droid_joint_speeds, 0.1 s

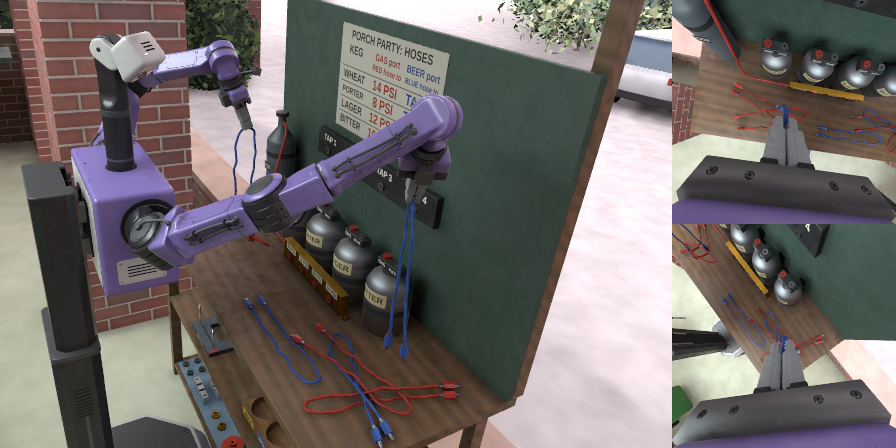R joints 133 46 72 31 51 157 -136, 532 -483 528, 19 37 -91, 88 -47 0, 6. L joints 150 53 69 108 77 115 13, 453 220 472, 34 0 -94, 0 -100 0, 6. Torso joints 758. Base. Camera -166 -1292 984, 48 75 -45, 86 -50 8

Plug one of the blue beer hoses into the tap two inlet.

[-0.51, 0.25, 0.87, 0.49, 0.22, -0.91, 1.32, 1.00, 0.13, 0.19, -0.18, -0.16, -0.13, 0.14, -0.43, 1.00, 0.000, 0.000, 0.000, 0.00]
